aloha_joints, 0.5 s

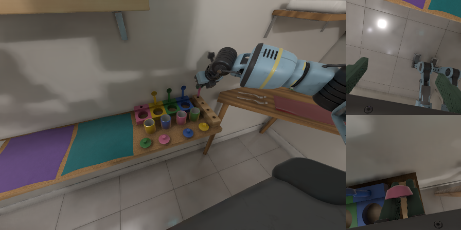R joints 128 55 -94 94 -113 62 -134, 677 -344 109, 58 -1 -81, -2 -100 -1, 11. L joints 29 113 30 128 122 -94 46, 354 352 240, 0 0 -100, 0 -100 0, 110. Torso joints 289. Base. Head -20 46. Camera 225 -28 440, 65 -24 -72, -35 -94 0
[0.507, 1.966, 0.521, 2.229, 2.134, -1.634, 0.802, 1.00, 2.238, 0.968, -1.647, 1.639, -1.966, 1.079, -2.334, 0.10, 0.289, 0.000, 0.000, 0.000, -0.352, 0.800]

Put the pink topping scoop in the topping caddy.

[0.505, 1.965, 0.520, 2.230, 2.132, -1.632, 0.801, 1.00, 2.295, 0.915, -1.649, 1.786, -1.991, 1.198, -2.160, 0.06, 0.290, 0.000, 0.000, 0.000, -0.352, 0.800]
